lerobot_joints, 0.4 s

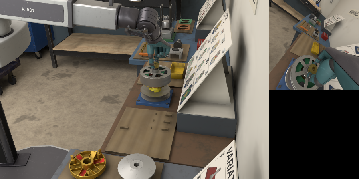R joints 10 83 133 32 -74 -78, 681 -13 162, -4 -7 -100, 48 88 -8, 10, tips 16 25 122, 15 67 123, 7 33 78, -8 29 70, -16 30 61. Torso joints 702. Base. Camera 606 -1083 660, -1 87 -50, 100 -1 -4
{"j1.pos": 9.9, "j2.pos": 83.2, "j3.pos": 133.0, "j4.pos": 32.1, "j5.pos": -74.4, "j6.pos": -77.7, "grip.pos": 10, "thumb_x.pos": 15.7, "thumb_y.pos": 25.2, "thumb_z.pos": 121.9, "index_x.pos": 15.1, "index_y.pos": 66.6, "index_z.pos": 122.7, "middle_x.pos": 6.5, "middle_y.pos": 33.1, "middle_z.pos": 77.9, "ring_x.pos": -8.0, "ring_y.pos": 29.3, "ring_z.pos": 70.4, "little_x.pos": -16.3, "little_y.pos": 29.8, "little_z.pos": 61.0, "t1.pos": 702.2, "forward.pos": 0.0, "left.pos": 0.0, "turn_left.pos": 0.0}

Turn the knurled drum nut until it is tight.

{"j1.pos": 4.7, "j2.pos": 82.5, "j3.pos": 66.4, "j4.pos": 9.8, "j5.pos": -51.0, "j6.pos": -18.2, "grip.pos": 0, "thumb_x.pos": 16.5, "thumb_y.pos": 41.7, "thumb_z.pos": 116.7, "index_x.pos": 18.1, "index_y.pos": 47.8, "index_z.pos": 118.7, "middle_x.pos": 7.2, "middle_y.pos": 31.5, "middle_z.pos": 71.5, "ring_x.pos": -7.9, "ring_y.pos": 28.0, "ring_z.pos": 65.2, "little_x.pos": -16.2, "little_y.pos": 31.1, "little_z.pos": 57.8, "t1.pos": 702.2, "forward.pos": 0.1, "left.pos": -0.1, "turn_left.pos": 0.0}
